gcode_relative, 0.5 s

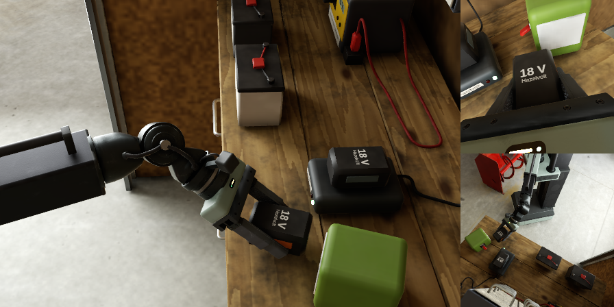R 516 697 36, 72 36 -60, 45 -90 0, 66. Camera 819 244 784, -48 51 -72, 73 68 0

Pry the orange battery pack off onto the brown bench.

G91 G1 X0.5 Y0.2 Z-14.8 A0.0 B0.1 C0.0 S58.0
